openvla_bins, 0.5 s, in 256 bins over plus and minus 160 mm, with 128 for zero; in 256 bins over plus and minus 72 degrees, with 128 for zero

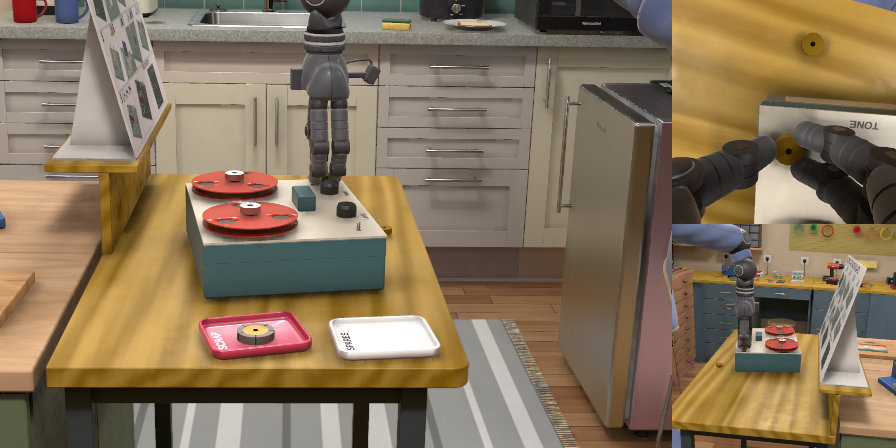R -20 -84 1691, -2 96 29, 21 29 -93, 11, tips 0 -17 176, 15 17 178, -15 17 178. Base. Camera 512, 2 -96 -29

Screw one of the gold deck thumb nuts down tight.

130 128 127 126 214 154 0 128 128 128 128 127 127 128 128 128 128 128 128
